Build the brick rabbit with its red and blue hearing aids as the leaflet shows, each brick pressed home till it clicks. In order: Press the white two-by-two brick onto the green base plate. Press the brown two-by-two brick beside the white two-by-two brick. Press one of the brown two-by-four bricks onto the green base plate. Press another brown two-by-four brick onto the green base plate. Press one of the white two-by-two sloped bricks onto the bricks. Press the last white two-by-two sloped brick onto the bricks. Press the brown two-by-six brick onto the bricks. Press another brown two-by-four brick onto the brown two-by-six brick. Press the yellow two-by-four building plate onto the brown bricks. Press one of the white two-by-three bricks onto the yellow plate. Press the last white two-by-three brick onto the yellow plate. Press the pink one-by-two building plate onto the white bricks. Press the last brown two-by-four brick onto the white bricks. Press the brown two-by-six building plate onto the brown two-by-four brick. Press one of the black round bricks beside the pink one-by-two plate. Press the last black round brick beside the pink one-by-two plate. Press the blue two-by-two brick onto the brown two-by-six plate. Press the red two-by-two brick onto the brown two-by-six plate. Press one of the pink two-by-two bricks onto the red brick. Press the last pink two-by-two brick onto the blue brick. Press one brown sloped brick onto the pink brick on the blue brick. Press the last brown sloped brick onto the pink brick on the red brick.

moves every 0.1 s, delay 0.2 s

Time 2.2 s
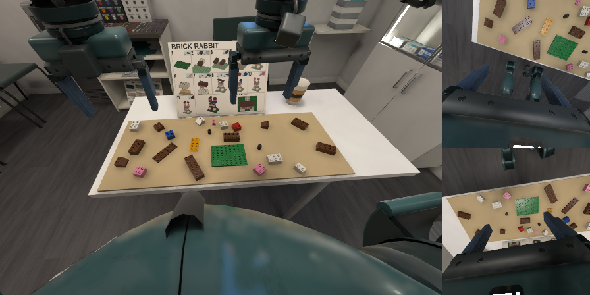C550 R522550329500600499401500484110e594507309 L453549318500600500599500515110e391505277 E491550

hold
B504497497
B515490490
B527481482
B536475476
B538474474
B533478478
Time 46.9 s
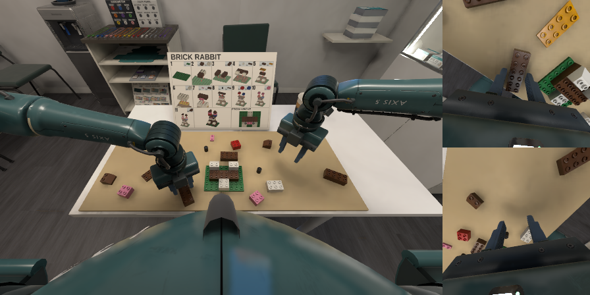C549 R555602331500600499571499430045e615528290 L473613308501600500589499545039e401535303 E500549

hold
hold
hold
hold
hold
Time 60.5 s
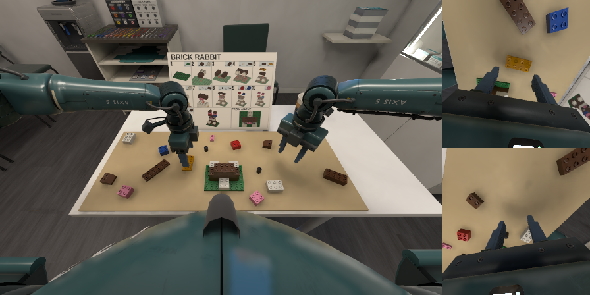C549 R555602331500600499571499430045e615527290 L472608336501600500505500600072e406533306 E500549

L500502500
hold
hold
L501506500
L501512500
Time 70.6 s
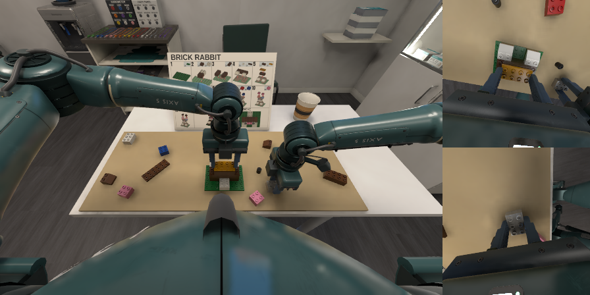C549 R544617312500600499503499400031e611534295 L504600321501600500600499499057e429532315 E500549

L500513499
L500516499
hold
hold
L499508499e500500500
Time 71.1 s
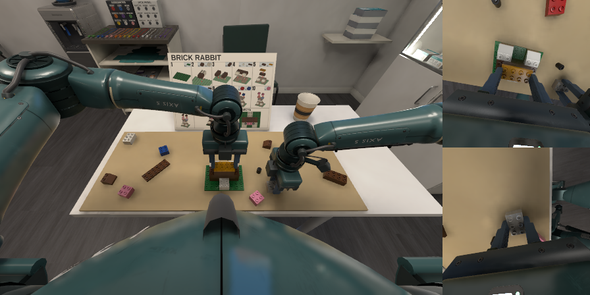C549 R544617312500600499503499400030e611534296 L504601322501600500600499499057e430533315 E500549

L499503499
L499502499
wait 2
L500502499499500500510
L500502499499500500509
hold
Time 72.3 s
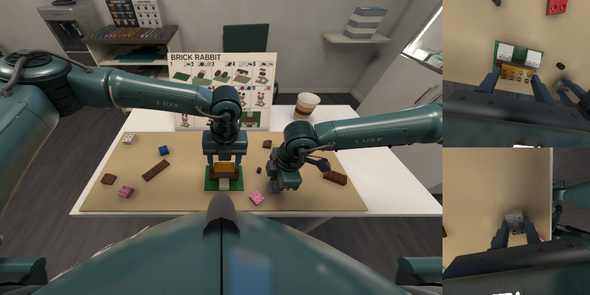C549 R544617312500600499503499400030e611534295 L504601321501600499600499499066e430532315 E500549

R492472502500486500500 L484477508500493500496
R487471504500475500500 L472484513500487500500
R480475506500468500500e484483511 L463495517500483500500
R475480508500465500500 L459503519500481500500
R472485509500465500500 L458506519500481500500
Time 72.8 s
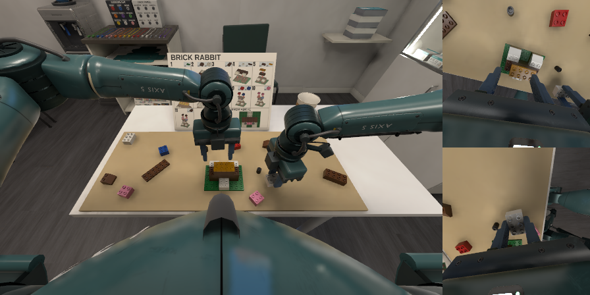C549 R539605313500600499530499405030e608527297 L495593325501600500599499513062e419528311 E500549

R471488509500465500500 L459507519500481500500
R470491509500465500500 L459507519500481500500
R469491510500465500500 L459508519500481501500e475500486
R469491510500466500500 L459507519500482501500
R469491510500466500500 L459506519500482500500
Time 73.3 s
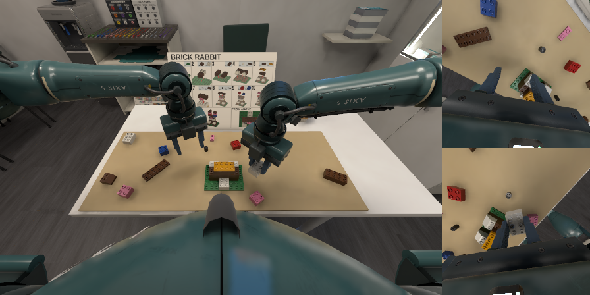C549 R524597318500600499581499441030e594524306 L474596335501600500589499546062e404530304 E500549

R471494509500467501500 L459507518500481500500
R473498509500470501500 L459508518500481500500
R480503507500479500500 L460507519500482501500
R489508503500490500500 L459507519500482501500
R497508501 L459507519500481500500
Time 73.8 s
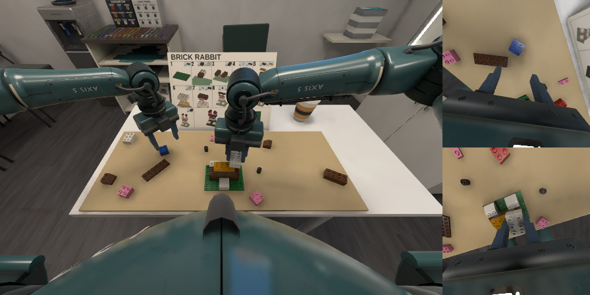C549 R509594323500600499600500495030e581525312 L452600345501600500568499573062e394532297 E500549

R500505500 L459507519500481500500
L459506519501481500500
L460507519501482500500
L459507518500482500500e497502497
L460507518500481501500e500500500
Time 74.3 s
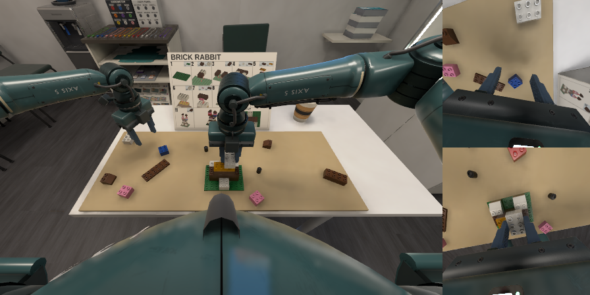C549 R507597323500600499600500500030e580526312 L430603356501600500539499592062e389535293 E500549

L461506518500482501500
L465507517500484500500
L474508513501489500500
L486509507501495501500
L495508502
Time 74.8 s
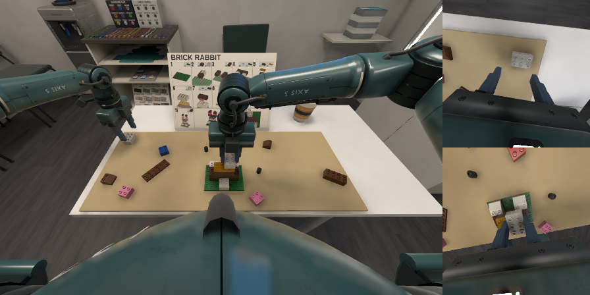C549 R507597323500600499600500500030e580526312 L410607365501600500509500600062e390537294 E500549

L499504500500500500500
L500501500
hold
hold
R501504501500499500500 L501506499
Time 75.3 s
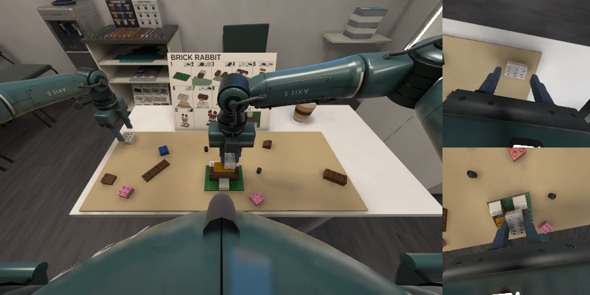C549 R507597323500600499600500500030e580526312 L408610366501600500507500600062e390538294 E500549

R501508501 L501512499
R499506501 L501515500
R496502500 L500513500
L500511500
R499500499 L500507500500500500460
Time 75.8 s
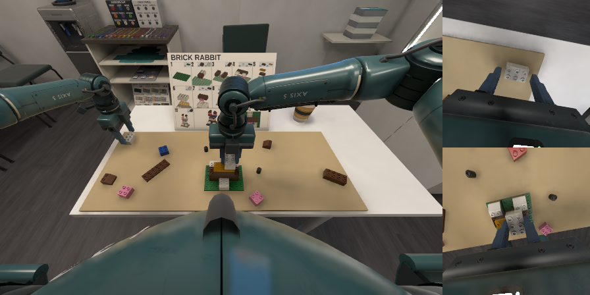C549 R507599324500600499600500501031e580527313 L408615366501600500507500600062e391540295 E500549

R501500499 L500502501500500500460
R503501500 L500500500500500500460
R503504501 L500500500500500500460
R501508501 L500500500500500500490
R501511501 L500500500500500500490
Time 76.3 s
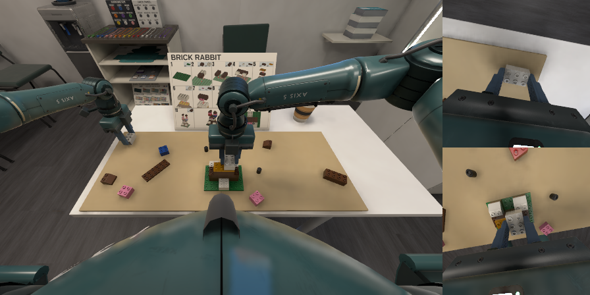C549 R507599323499600499600501501031e580527312 L408617366501600500507500600047e391541295 E500549

R501512501 L500500500500500500490
R501512501
R501511501 L500501501
R502507501e499499500
R502503501
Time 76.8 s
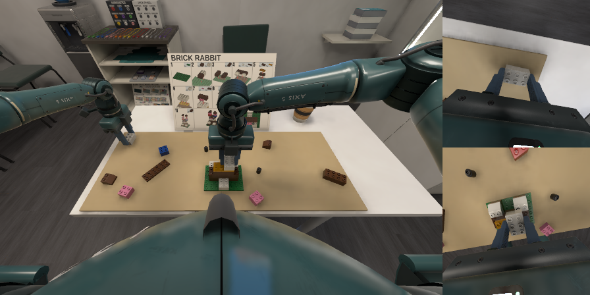C549 R507600324499600499600501501031e580528313 L408617366501600501507499600046e391541295 E500549

R501502501
hold
hold
R501502500500500499510
R501502500500500499509
hold
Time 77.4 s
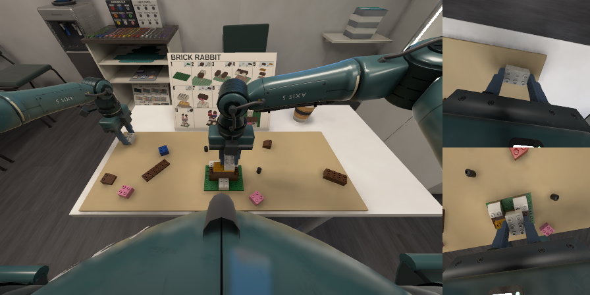C549 R507600323499600499600501501030e580527312 L408617366501600500507500600046e391541295 E500549

hold
R500497500 L500499500
R500491501 L500498500
R501481500500501500500 L503491499
R503470500500502500500 L507481497
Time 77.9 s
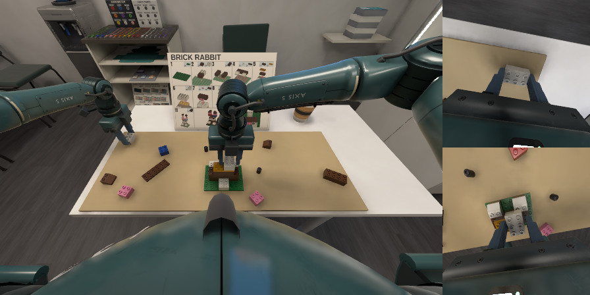C549 R507599323500600499600500501039e579526312 L408616366501600500507500600046e391541295 E500549

R509462499500504500532 L518476492
R519461498500505500500 L533480484
R531472499500506500500 L543486480500499500500
R542488499500507500500 L547489478
R548503498500508500500 L548491477499499500500e505491505
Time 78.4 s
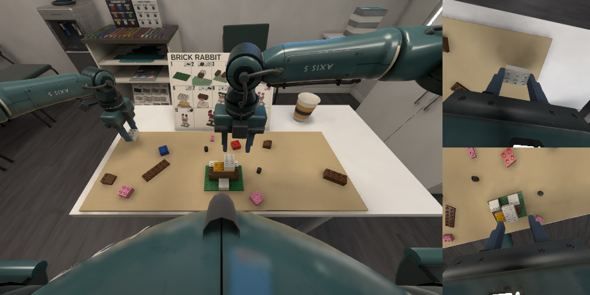C549 R515582323500600500600500493059e588518308 L421607360500600501506499600046e389536293 E500549

R550513498500508500500 L549491478499499500500
R550518499499507500500 L549491478
R550520499499507499500 L548492478500498499500
R550518498500507499500 L548491478
R550518498500507500500 L548490478
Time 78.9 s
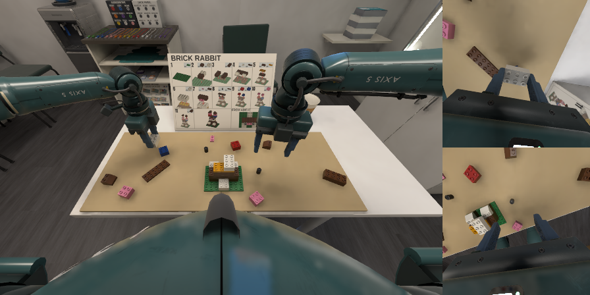C549 R541588323500600499598500480071e610524295 L446603348500600500504500600046e392533296 E500549

R550518499500507500500 L548490478499499500500e521490515
R550518499500508499500e525510466 L548491478
R549518498500508499500e523508465 L548491477500499500500
R549517499500507500500 L548491477500499500500
R550519498500507500500 L548491478500499500500
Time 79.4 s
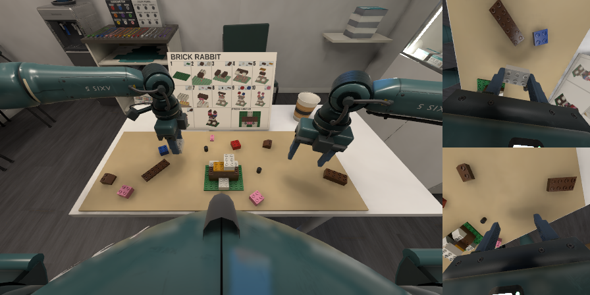C549 R567597322500600499594500466071e626529276 L472597336500600500502500600046e404528304 E500549

R550519499500507499500 L549491478500499500500
R547518499500507499500 L545494479500499499500
R542516499500506500500 L539499482500499499500
R530515499500505500500 L527505488
R516512500 L513508494
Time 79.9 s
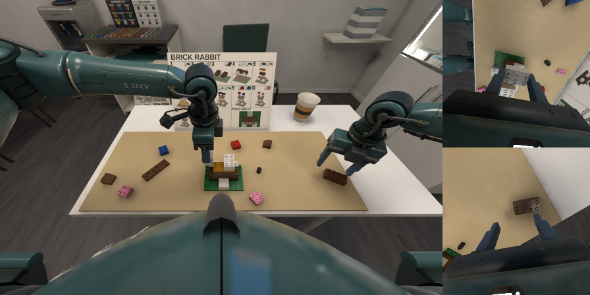C549 R592606321500600499589499455071e633535260 L495593324501600500500500600046e422526312 E500549

R505508500 L503508498
hold
L500501500
hold
hold
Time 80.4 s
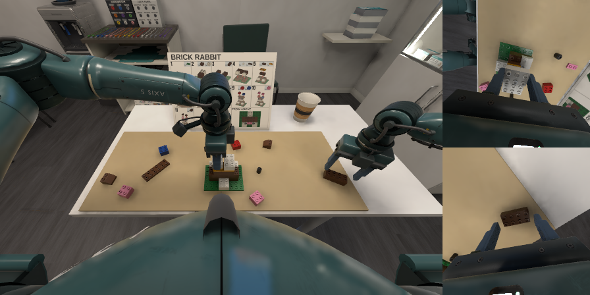C549 R597610321500600499588499453071e634536258 L499596323501600500500500600046e425528313 E500549

hold
L501505501
L502509501
L503507500
L504502500
L503502499
L501500499
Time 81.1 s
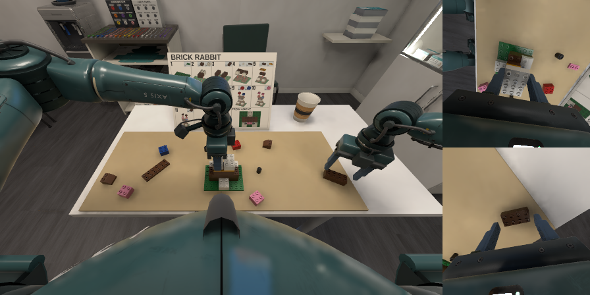C549 R597610321500600499588499453071e634536259 L500598323501600500500500600046e426529314 E500549

L499500499
L497501500
L497505501
L499509501
L499511501
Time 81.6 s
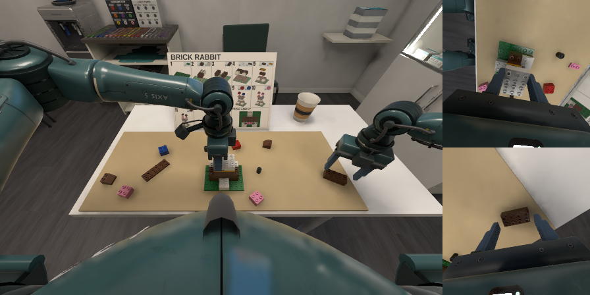C549 R597610321500600499588499453071e633536259 L500598323502600500500500600046e425529313 E500549

L499511501
R500501501 L499512501
L499511501
L499507501
L499503501
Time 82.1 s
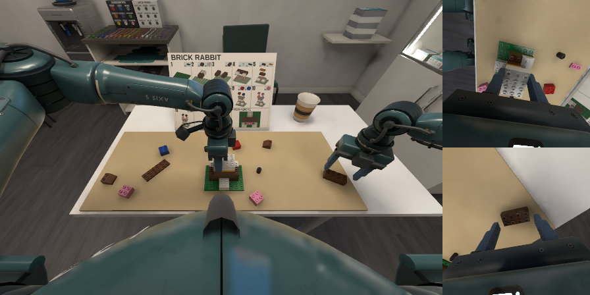C549 R597610321500600499588499453071e634536259 L500599323501600500500500600047e426530314 E500549

L499502501
hold
hold
hold
L499502501500500501510
L499502501500500501509
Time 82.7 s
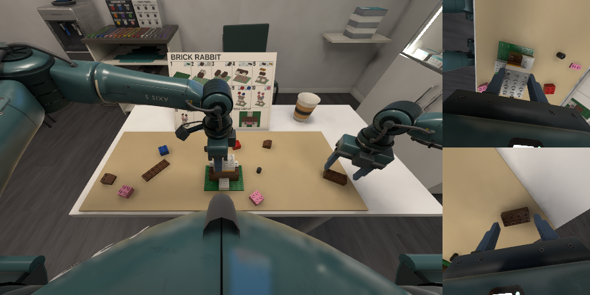C549 R597610321500600499588499453071e633536259 L500599323501600500500500600046e426530314 E500549

L499501501500500500500
L500500500
L500497500
L500492500
L500481501500496500500
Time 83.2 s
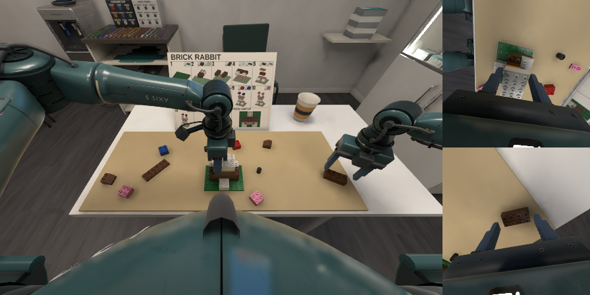C549 R597610321500600499588499453071e634536259 L500599323501600500500500600055e426530314 E500549

L500469501500488500500
L499464508500480500468
L497466519500473500500e499479496
L495481529500468500500
L494500536500467500500
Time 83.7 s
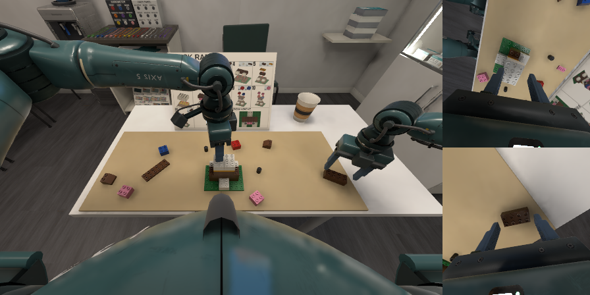C549 R597610321500600499588499453071e634536259 L499585327501600500474500596041e425522312 E500549

L494517539499467500500
L494524539500467500500
L494526537500467500500
L494527536500467500500
L494527536501467500500
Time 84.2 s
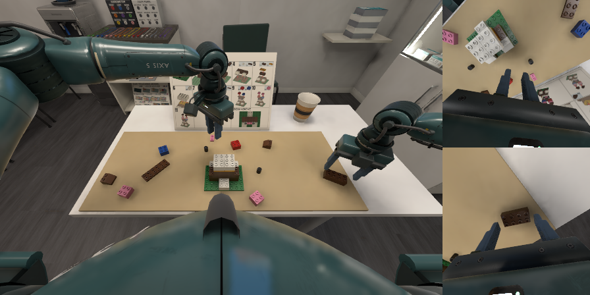C549 R597610321500600499588499453071e633536259 L496592346501600499423501564023e429526314 E500549

L494527536501468501500
L495526534501469500500
L495524530500472500500
L496520522500480500500
L498515512501491500500
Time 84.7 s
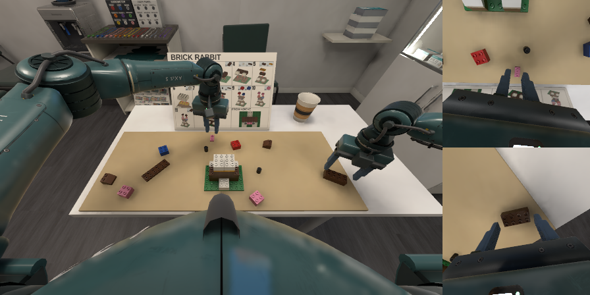C549 R597610321500600499588499453071e634536259 L493605364501600499401501511023e437535316 E500549

L500509504501498500500
L500504501
hold
L500500500
hold
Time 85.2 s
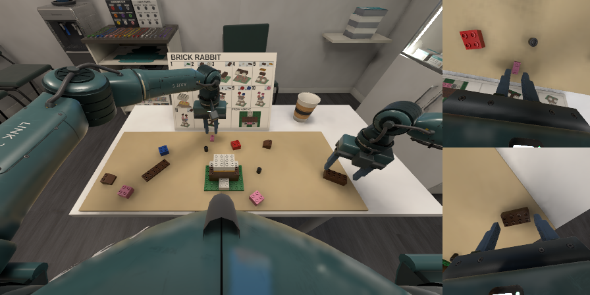C549 R597610321500600499588499453071e633536259 L493610368501600499400501503023e440538316 E500549

L500503499
L501509499
L501514499
L501515499
L500512500
L500509500
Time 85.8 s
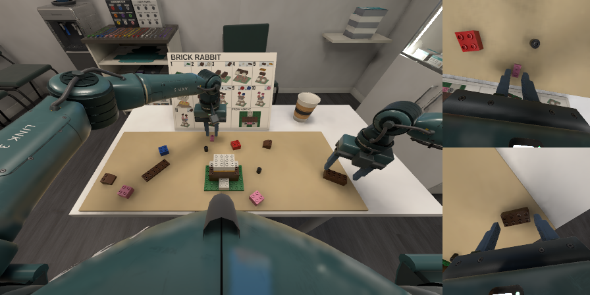C549 R597610321500600499588499453071e633536259 L493615367501600499400501503023e441541316 E500549

L500505500
hold
hold
L500500500500500500476
hold
hold
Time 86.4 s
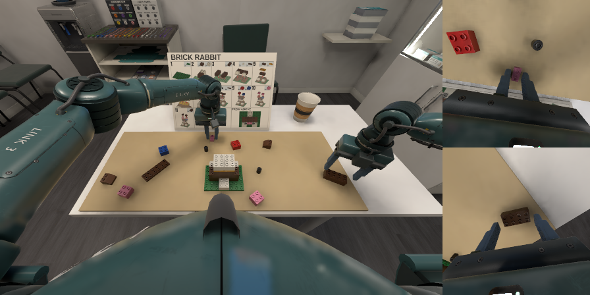C549 R597610321500600499588499453071e634536259 L493617367501600500400501503023e441542316 E500549

hold
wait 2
L500498500
L500495499500501500500
L501484496500503500500
L503475491500508500500
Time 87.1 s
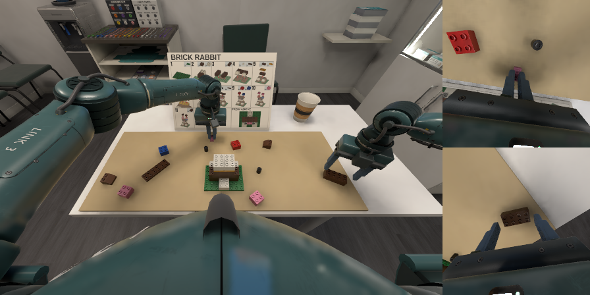C549 R597610321500600499588499453071e633536259 L493617367501600499400501503009e441542316 E500549

L505473483500519500500
L507477476500529500500
L508480472500534500500
L508482470500535500500
L508483469499535500500e491486498
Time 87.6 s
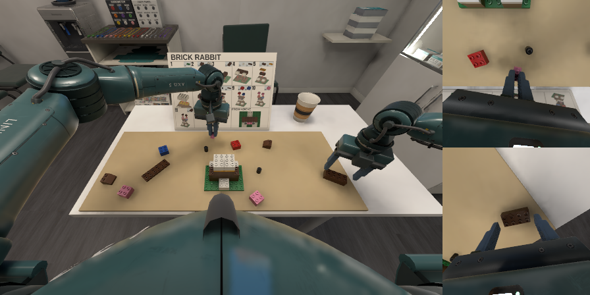C549 R597610321500600499588499453071e633536259 L495605359501600500406501535009e434534315 E500549

L509483469499535500500e494485498
L509483469500534500500
L509483469500534500500
L509483469499535500500
L509484470499534500500
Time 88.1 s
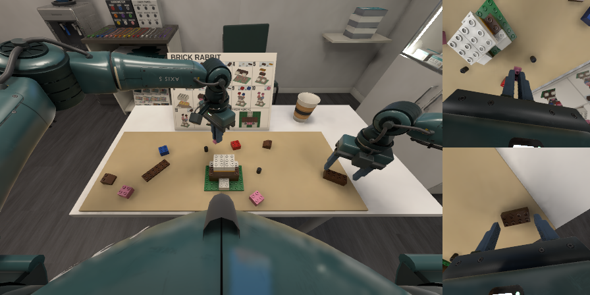C549 R597610321500600499588499453071e633536259 L500596342501600500446500584009e430527314 E500549

L509488471500531500500
L507493474500526500500
L505501484500516500500
L502507494
L500507498
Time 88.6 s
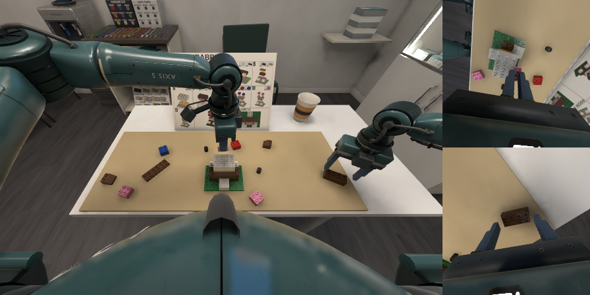C549 R597610321500600499588499453071e633536259 L504590328501600500498500600009e430525314 E500549

hold
L500500500
hold
R500501500 L500501500
R499506500 L499505500
R499510500 L499509500
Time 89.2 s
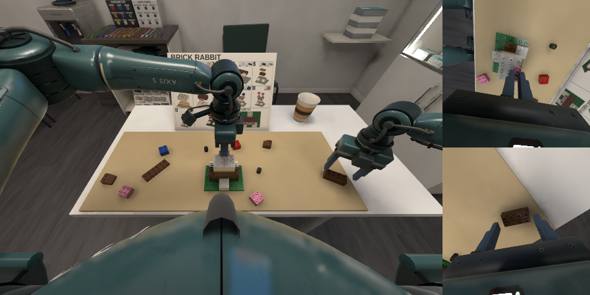C549 R597610321500600499588499453071e633536259 L504592327501600500500500600009e430526314 E500549

R500510500 L501507501
R500507500 L503502500
L503500499
R500501500500500500460
R500500500500500500460 L499500499
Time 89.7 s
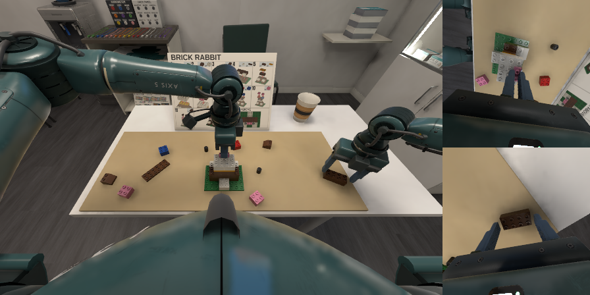C549 R596614321500600499588499453071e633537260 L504594327501600500500500600009e431527314 E500549

R500500500500500500460 L496500500
R500500500500500500460 L497503501
R500500499500500500490 L500506501
R500500500500500500490 L501507501
R500500500500500500490 L501507501
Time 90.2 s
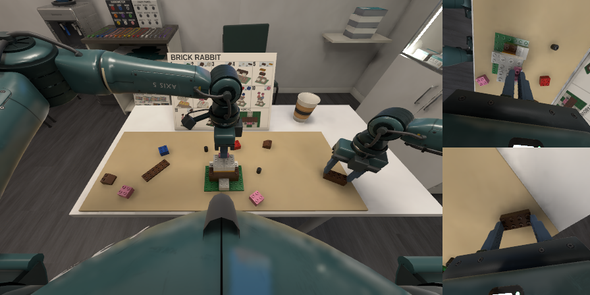C549 R596614321500600499588499453057e633537260 L504594327501600500500500600009e430527314 E500549

hold
hold
R500501501 L500505501
L500503501
hold
hold
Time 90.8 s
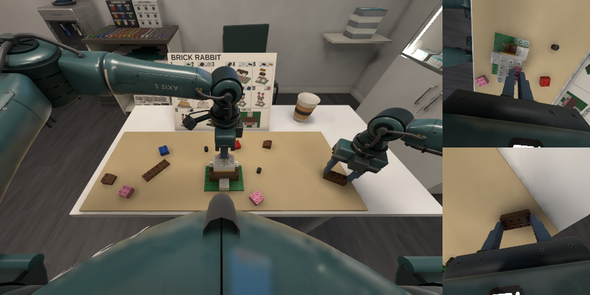C549 R596614321500600499588499453057e633537260 L504595327501600500500500600009e430527314 E500549

L501502501500500500510
L501502501500500500509
hold
L500502499
R500499500 L500501499
R500497500 L500499499
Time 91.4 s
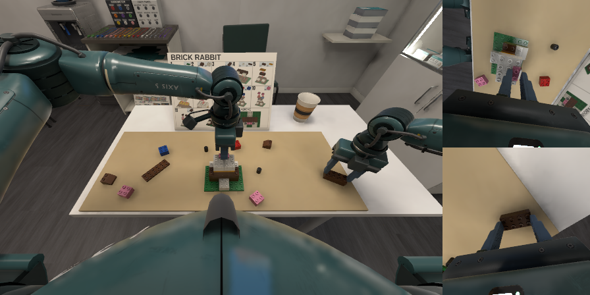C549 R596614321500600499588499453057e633537260 L504595327501600500500500600017e430527314 E500549

R496489500500499500500 L495493499
R489478500500498500500 L487485500500498500500
R476473499500497500500 L476487501500493500500
R460477499500494500500e492489521 L465499501500486500500
R449482500500492500500 L458510501500482500522
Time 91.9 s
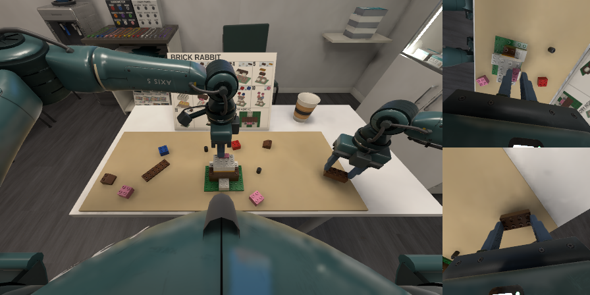C549 R591607321500600499589499455057e633535261 L499590327501600500495500600018e425525313 E500549

R445484500500491500500 L455514502500480500500
R444485499500492500500 L455515501499480500500e464502484
R444486500500492500500 L456515501499481500500e464503482
R444485500500491501500 L456514501500481500500
R444485500500491501500 L455515501500481500500
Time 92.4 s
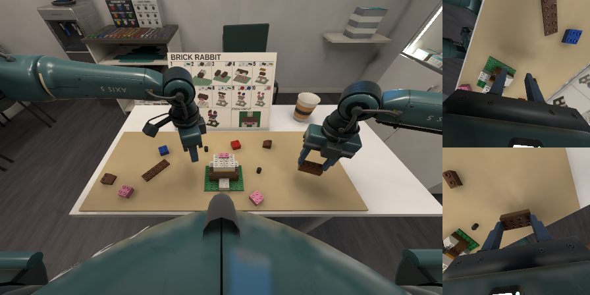C549 R563598321501600499595499469057e624529279 L476597328501600500461501592040e405527305 E500549

R445486499499491501500 L455515501500481501500
R445486500500491500500e462487536 L456515502500481501500
R445485500500492500500e456486534 L458514502500481500500
R444484500500492500500e456486530 L461514501500483500500
R444485500500491501500 L471513500500488500500
